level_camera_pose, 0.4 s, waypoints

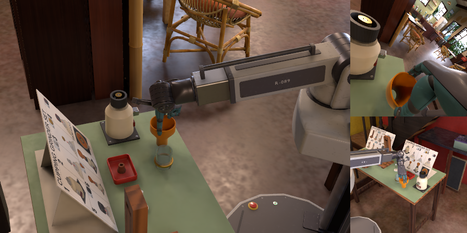R 19 1020 1181, 0 100 0, 24 0 97, 83, tips 14 -4 122, 24 94 122, 6 94 123, -8 29 70, -17 30 61. Camera 1132, 4 64 77, 100 -6 0
R505755545500600500524500597083t500500500i500500500m500500500r500500500l500500500

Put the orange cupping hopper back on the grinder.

R500734547500600500503500600068t502526500i498483501m500491500r500499495l500501496
